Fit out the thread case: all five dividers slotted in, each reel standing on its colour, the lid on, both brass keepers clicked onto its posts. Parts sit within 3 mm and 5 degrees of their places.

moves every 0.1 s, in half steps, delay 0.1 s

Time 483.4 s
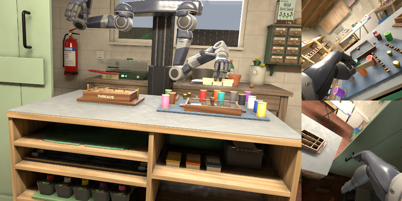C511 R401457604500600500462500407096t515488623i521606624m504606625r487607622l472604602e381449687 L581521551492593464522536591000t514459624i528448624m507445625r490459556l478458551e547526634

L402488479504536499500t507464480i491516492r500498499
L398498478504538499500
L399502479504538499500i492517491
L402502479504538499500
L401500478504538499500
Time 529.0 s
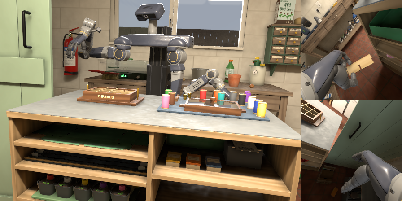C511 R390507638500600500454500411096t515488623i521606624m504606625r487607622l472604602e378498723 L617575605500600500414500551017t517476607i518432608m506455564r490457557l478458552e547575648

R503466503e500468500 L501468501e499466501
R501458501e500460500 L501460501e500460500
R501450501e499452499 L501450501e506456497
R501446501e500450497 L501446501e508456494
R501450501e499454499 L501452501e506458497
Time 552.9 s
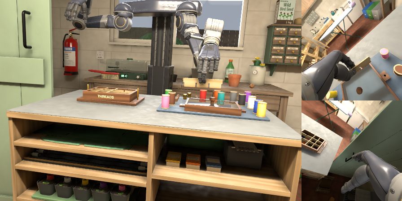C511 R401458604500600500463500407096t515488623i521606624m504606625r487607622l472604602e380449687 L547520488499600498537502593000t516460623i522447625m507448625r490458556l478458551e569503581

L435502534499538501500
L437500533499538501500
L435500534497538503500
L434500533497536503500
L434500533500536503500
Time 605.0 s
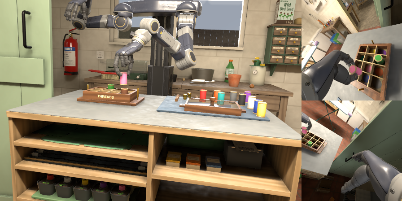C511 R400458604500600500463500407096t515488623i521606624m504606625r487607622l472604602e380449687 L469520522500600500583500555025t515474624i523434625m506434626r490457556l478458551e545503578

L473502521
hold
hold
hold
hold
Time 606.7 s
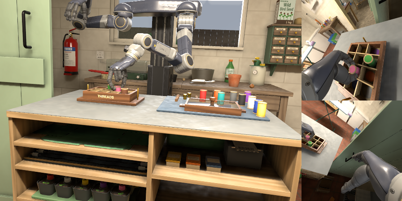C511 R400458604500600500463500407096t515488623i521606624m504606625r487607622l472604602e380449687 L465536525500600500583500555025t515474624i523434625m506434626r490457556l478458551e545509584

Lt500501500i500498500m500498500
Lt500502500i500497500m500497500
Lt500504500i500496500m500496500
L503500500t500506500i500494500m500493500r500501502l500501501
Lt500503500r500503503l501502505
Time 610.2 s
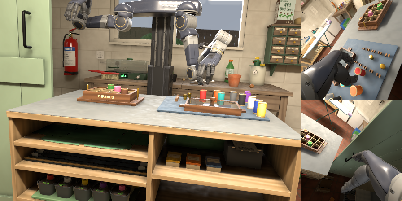C511 R401458604500600500463500407096t515488623i521606624m504606625r487607622l472604602e380449687 L565527539500600500567500574039t515480624i524426626m506426626r490460566l479461559e569522614

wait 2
L499520501
L499540501
L500546503
L500540503500498500500
L500524503
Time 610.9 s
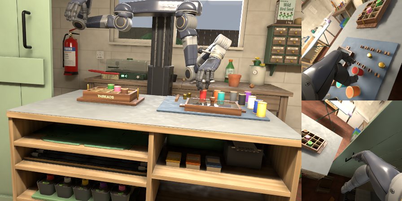C511 R401458604500600500463500407096t515488623i521606624m504606625r487607622l472604602e380449687 L564536539500600500567500574039t515480624i524426626m506426626r490460566l479461559e565524619

hold
hold
Lt500495500i500505500m500505500
Li500506500m500506500
Lt500495500i500506500m500506500
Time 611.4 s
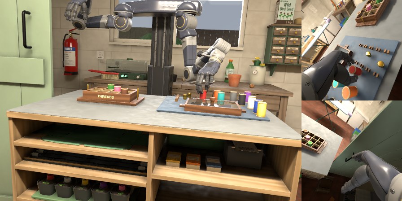C511 R401458604500600500463500407096t515488623i521606624m504606625r487607622l472604602e380449687 L564537539500600500567500575032t515477624i524430626m506430626r490460566l479461559e564524619

Lt500496500i500506500m500506500
Lt500496500i500506500m500506500
Lt500499499i500502499m500502499
Lt500494499i500502499m500502499
Lt501489498i499503499m500504498r500499498l500500498
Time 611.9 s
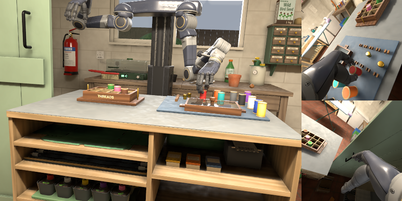C511 R401458604500600500463500407096t515488623i521606624m504606625r487607622l472604602e380449687 L564537539500600500567500575027t515476625i524434625m506433626r490460566l479461559e564524619

Lt501486497i499505499m500505498r500500497l501500497
L501500501t501488497m500506498r500500497
Lt501488497i499507498m499507497r500500497l501499497
Lr500500497
Lr500500497l500500498
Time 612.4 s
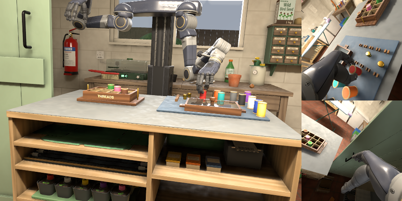C511 R401458604500600500463500407096t515488623i521606624m504606625r487607622l472604602e380449687 L564537539500600500567500575025t515474624i524434625m506434625r490460561l479460555e564524619

L501494501m500506498r500500497l500500498
L501466501e520492489
L501434501t500488497r500499498l500499498
L499410501
L486404500
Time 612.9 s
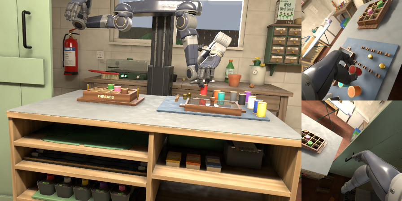C511 R401458604500600500463500407096t515488623i521606624m504606625r487607622l472604602e380449687 L564525539500600500567500575025t515474624i524434625m506434625r490459558l479459552e570521614

L450430493500504500500r499499499l500499499
L415464486501506501500
L398488484501506501500
L394500485499506501500r500499499
L394504485499506501500
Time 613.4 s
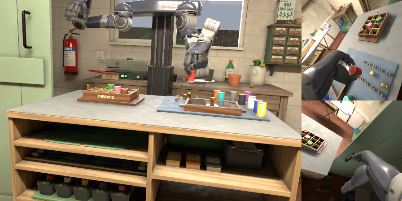C511 R400458603500600500463500407096t515488623i521606624m504606625r487607622l472604602e380449687 L539516535500600500570500571025t515474624i524435625m506434625r490458557l478458551e569518605

L394504485500506500500
L395504484500506500500
L395504484499506501500
L395506484499506501500e480486463
L394504485499506501500
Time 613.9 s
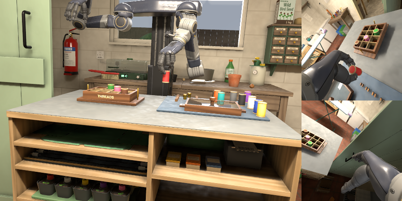C511 R400458604500600500463500407096t515488623i521606624m504606625r487607622l472604602e380449687 L513517530500600501574500567025t515474624i524435625m506434625r490458556l478458551e563516596

L394504485499506501500
L395504484499508501500
L395504484499506501500
L395504484499506501500
L395504484499506501500
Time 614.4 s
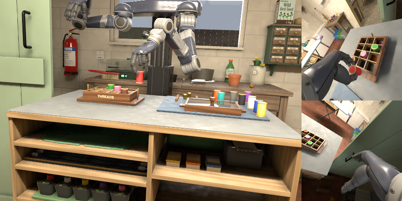C511 R400458604500600500463500407096t515488623i521606624m504606625r487607622l472604602e380449687 L483518526500600501578500562025t515474624i524435625m506434625r490458556l478458551e552509584

L397504482499506501500
L397504482499506501500
L395502484499506501500
L395502484499506501500
L399502482499506501500
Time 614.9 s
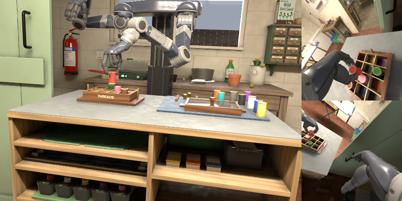C511 R400458604500600500463500407096t515488623i521606624m504606625r487607622l472604602e380449687 L453520521500600501582499558025t515474624i524435625m506434625r490458556l478458551e535498575

L416502485499506501500
L438502489
L467500493
hold
hold
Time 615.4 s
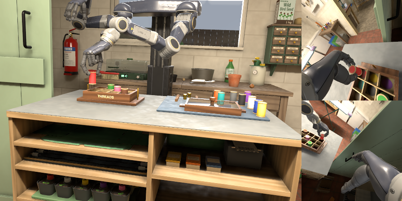C511 R400458604500600500463500407096t515488623i521606624m504606625r487607622l472604602e380449687 L439521518500600500583500555025t515474624i524435625m506434625r490458556l478458551e524489573

hold
hold
hold
hold
hold
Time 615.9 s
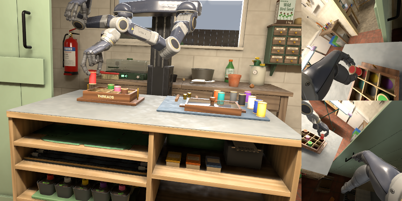C511 R400458604500600500463500407096t515488623i521606624m504606625r487607622l472604602e380449687 L439521518500600500583500556025t515474624i524435625m506434625r490458556l478458551e524490573

hold
L506524500
L507552501500502500500
L506562503e506516508
L501554501e503510506
L503540500
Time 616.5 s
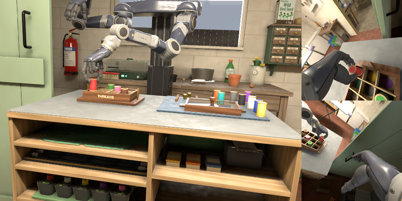C511 R400458604500600500463500407096t515488623i521606624m504606625r487607622l472604602e380449687 L439531518500600500584500555025t515474624i524435625m506434625r490458556l478458551e525493575

L503524503
L503510503
hold
hold
Lt499490498i499505499m500504499
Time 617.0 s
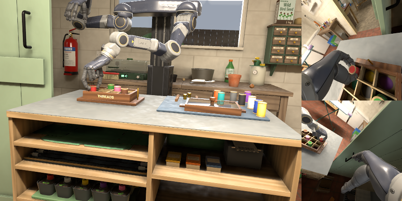C511 R400458604500600500463500407096t515488623i521606624m504606625r487607622l472604602e380449687 L439536518500600500584500555025t515474624i524435625m506434625r490458556l478458551e525494576

Lt500497500i500502500m500501500
Lt500501500i500499500m500499500
Lt500502500i500498500m500498500
Lt500503500i500497500m500497500
Lt500504500i500496500m500496500
Li500494500m500495500r500501502l501502502
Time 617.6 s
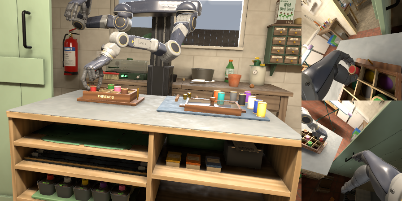C511 R400458604500600500463500407096t515488623i521606624m504606625r487607622l472604602e380449687 L439536518500600500584500555034t515479625i524430626m506429626r490458556l478458551e525494576

Lr500502506l501503503
Lr500500505l500502505
Lr500500503
L504494501r500500502l500500503
L504468501r500500502
